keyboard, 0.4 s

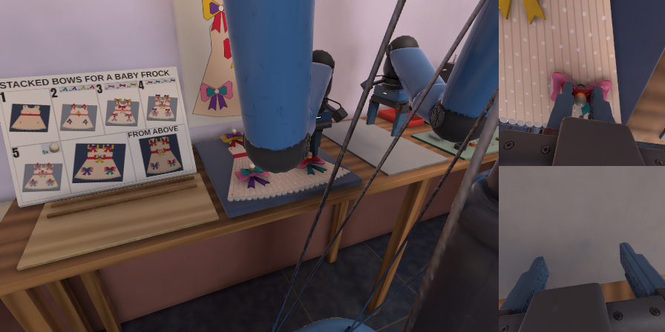R 422 320 802, 0 100 0, 36 0 -93, 94. L 160 338 661, 1 100 0, 93 0 36, 24. Base. Camera 389, 0 50 87, 100 1 0

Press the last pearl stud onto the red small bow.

L> a32 r22 s8 z18
